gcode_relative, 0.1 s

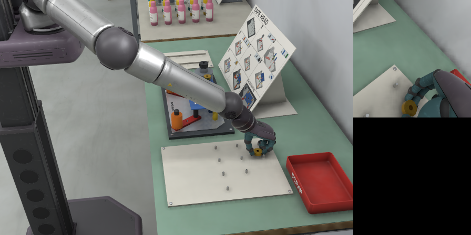R 658 -213 16, 0 0 -100, 97 23 0, 20, tips 15 29 124, 24 64 125, 7 65 125, -10 40 64, -21 39 58. Base. Camera 330 -1174 845, 7 82 -57, 99 -11 -3

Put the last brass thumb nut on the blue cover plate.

G91 G1 X-2.6 Y4.3 Z6.3 A0.0 B0.0 C-2.3 S4.7
M100 (thumb) 0.1 1.0 -0.2
M100 (index) -0.1 -1.0 -0.3
M100 (ring) 0.0 0.0 -1.1
